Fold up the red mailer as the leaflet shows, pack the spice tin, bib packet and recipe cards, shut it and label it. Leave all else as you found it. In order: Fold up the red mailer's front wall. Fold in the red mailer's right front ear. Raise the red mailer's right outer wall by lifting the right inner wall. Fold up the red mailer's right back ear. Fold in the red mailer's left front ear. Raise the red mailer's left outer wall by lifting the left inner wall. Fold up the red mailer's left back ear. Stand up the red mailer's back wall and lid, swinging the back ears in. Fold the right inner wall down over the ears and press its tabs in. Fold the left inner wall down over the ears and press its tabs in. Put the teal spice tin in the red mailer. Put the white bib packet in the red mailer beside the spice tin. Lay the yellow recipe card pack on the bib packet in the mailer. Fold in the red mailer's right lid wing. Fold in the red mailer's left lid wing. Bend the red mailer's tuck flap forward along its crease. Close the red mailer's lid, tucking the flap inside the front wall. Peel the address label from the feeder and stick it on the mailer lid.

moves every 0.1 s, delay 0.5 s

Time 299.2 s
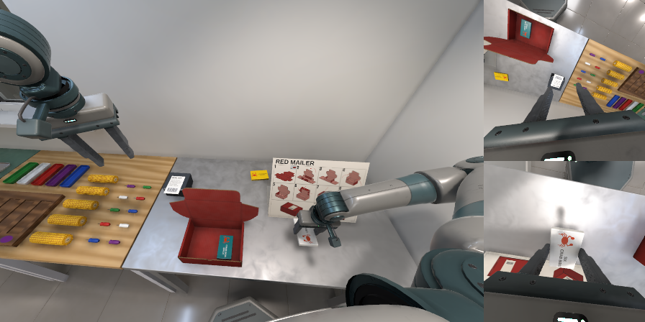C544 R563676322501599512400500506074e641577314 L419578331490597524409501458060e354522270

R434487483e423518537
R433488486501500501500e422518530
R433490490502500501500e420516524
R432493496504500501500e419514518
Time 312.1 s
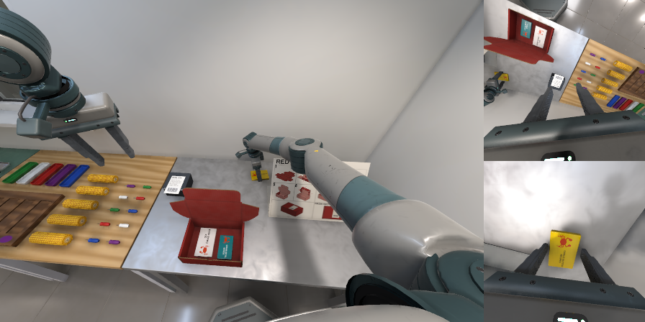C544 R529694417521598502492500600082e555592348 L419578331490597524409501458060e355522270

R501498498500500500497
hold
R501498498501500500497
hold
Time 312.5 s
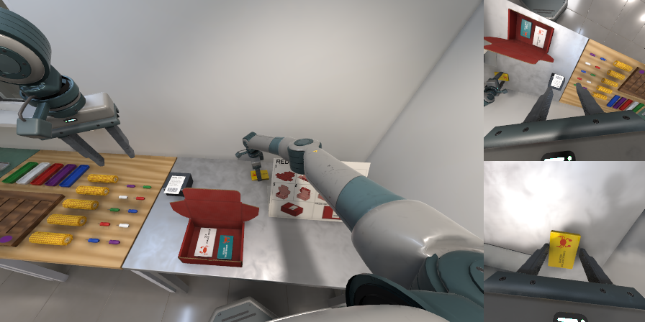C544 R529694417521598501492500600076e555592348 L419578331490597524409501458060e355522270

R501499498500500501497
hold
hold
hold
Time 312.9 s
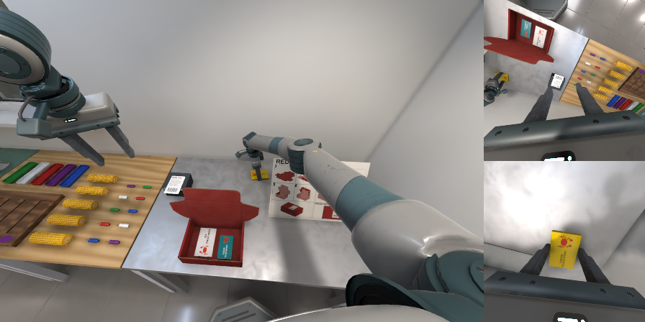C544 R529694417521598501492500600070e555592348 L419578331490597524409501458060e355521270

hold
R501495498e495496501
R500477497
R498455495500499500500
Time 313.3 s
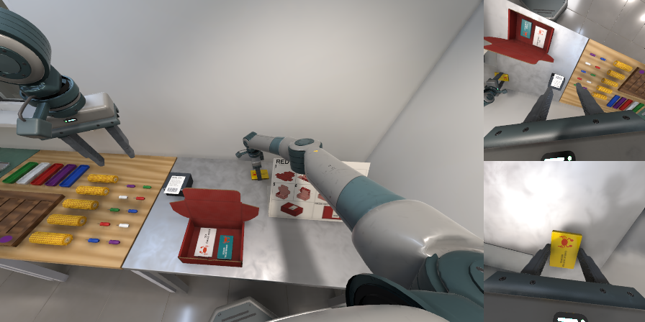C544 R529694417521598501492500600070e555592348 L419578331490597524409501458060e355521270

R493441489500495500497
R489438482500491499500e530462509
R485439476500489499500e526461507
R482440474500488499500e519462506
R481441473499487499500e513465505
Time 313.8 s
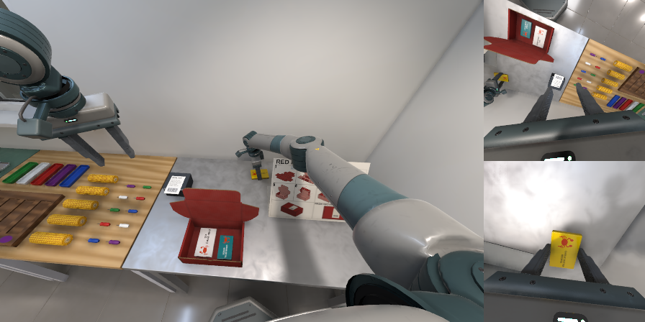C545 R529688416521598502492500600070e559587350 L419578331490597524409501458060e356522269

R480442473499487499500e510467503
R481443471499487500500e508468503
R483444469499487500500e507468502
R487446463499487499500
